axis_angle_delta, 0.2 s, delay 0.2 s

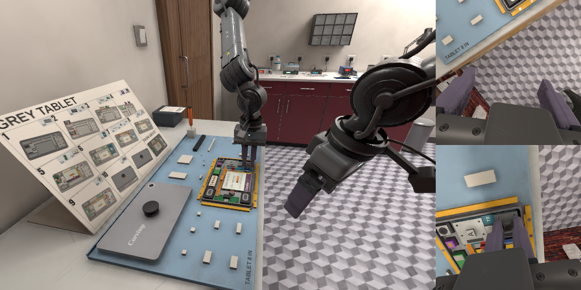R 201 -61 32, -1 1 -100, -99 14 1, 16. L 109 214 138, 18 -21 -96, -77 -64 0, 94. Base. Camera 254 511 395, 7 -88 -47, -100 -8 -1

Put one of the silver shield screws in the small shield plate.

right position: 0.1 0.0 0.8; rotation: 0.39 -0.76 -0.51 0.1
left position: 0.0 0.0 0.0
base: 0.0 0.0 0.0
